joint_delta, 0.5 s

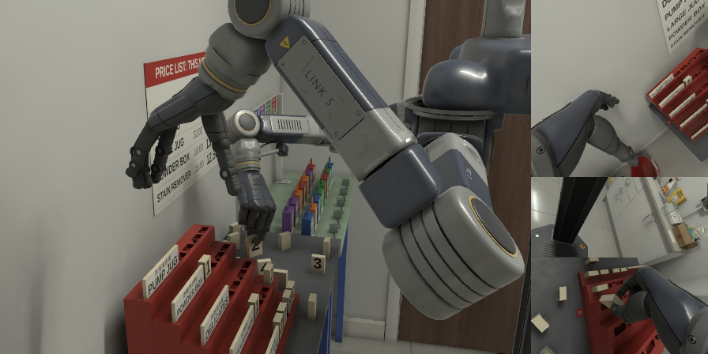R joints 12 71 -73 68 97 -90 -93, 467 21 159, 19 6 -98, -79 60 -12, 2, tips 15 35 125, 16 59 126, 7 44 64, -10 41 58, -22 41 53. L joints 92 89 -44 104 92 -99 11, 374 418 411, 0 0 -100, -100 0 0, 96, tips 15 12 123, 21 -106 124, 4 -106 125, -13 -107 122, -28 -104 102. Torso joints 633. Base. Camera 44 961 610, 37 -88 -30, -92 -39 0

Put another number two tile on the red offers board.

R218547464249532351130498t501509498i501491497m500500500r500501499l500500500 L499502501502501500504500 B500500500
